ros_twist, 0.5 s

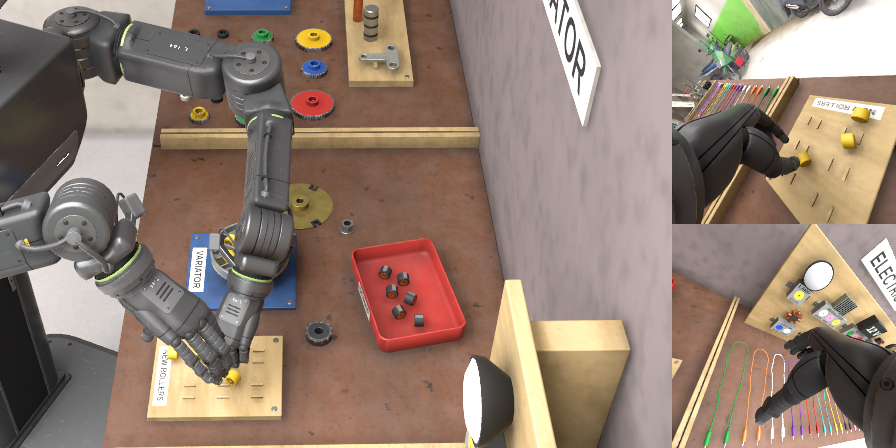R 561 -308 341, 0 0 -100, 100 0 0, 81, tips 13 -10 103, 18 89 104, 3 90 105, -11 90 102, -24 88 86. L 497 -119 70, 0 0 -100, 8 100 0, 13, tips 13 -21 104, 13 -57 106, 5 -37 62, -8 -34 56, -18 -33 50. Base. Camera 979 -905 1235, -27 66 -70, 92 39 1

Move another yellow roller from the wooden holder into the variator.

right_twist: {linear: {x: 0.000, y: 0.001, z: 0.000}, angular: {x: 0.00, y: 0.00, z: 0.00}}
right_gripper: {position: 0.081}
right_thumb: {thumb_x: 0.000, thumb_y: 0.000, thumb_z: 0.000}
right_index: {index_x: 0.000, index_y: 0.000, index_z: 0.000}
right_middle: {middle_x: 0.000, middle_y: 0.000, middle_z: 0.000}
right_ring: {ring_x: 0.000, ring_y: 0.000, ring_z: 0.000}
right_little: {little_x: 0.000, little_y: 0.000, little_z: 0.000}
left_twist: {linear: {x: 0.000, y: 0.000, z: 0.000}, angular: {x: 0.00, y: 0.01, z: 0.00}}
left_gripper: {position: 0.013}
left_thumb: {thumb_x: 0.000, thumb_y: 0.000, thumb_z: 0.000}
left_index: {index_x: 0.000, index_y: 0.000, index_z: 0.000}
left_middle: {middle_x: 0.000, middle_y: 0.000, middle_z: 0.000}
left_ring: {ring_x: 0.000, ring_y: 0.000, ring_z: 0.000}
left_little: {little_x: 0.000, little_y: 0.000, little_z: 0.000}
cmd_vel: {linear: {x: 0.000, y: 0.000}, angular: {z: 0.000}}
